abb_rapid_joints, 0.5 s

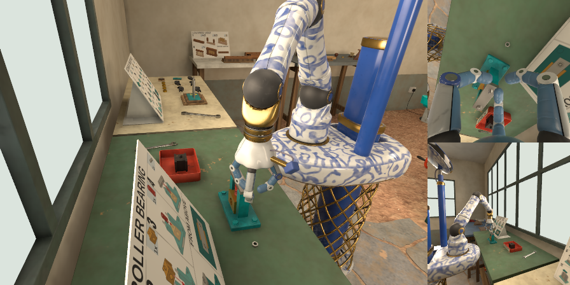R joints -33 31 15 92 -9 58 51, 416 341 119, -1 0 -100, 100 -1 -1, 25, tips 0 -21 132, 18 10 132, -18 10 132. Torso joints 533. Base. Camera 624 802 508, -21 -86 -46, -97 22 2
MoveAbsJ [-32.5,31.5,15.3,91.8,-8.8,58.5,51.0], vmax, fine, tool0;
g_MoveTo 25.2;
Set_thumb [0.0,-20.7,132.2];
Set_index [17.7,10.1,132.2];
Set_middle [-18.1,10.0,132.1];
Set_torso [532.7];
Set_base [0.0,0.0,0.0];

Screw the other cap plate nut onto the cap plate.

MoveAbsJ [-32.3,42.0,22.7,86.3,-17.4,55.0,19.9], vmax, fine, tool0;
g_MoveTo 25.5;
Set_thumb [0.0,-19.9,132.4];
Set_index [17.5,10.1,132.1];
Set_base [0.1,0.1,0.0];
